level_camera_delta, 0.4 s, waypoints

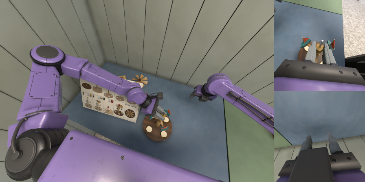R 368 537 313, 10 96 24, -92 0 38, 49. L 136 517 191, 71 64 -29, -37 0 -93, 23. Base. Head 17 56. Camera 710, 0 83 56, 100 0 0

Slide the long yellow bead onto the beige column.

R500500500 L500500500500499500515 B500500500 E500500
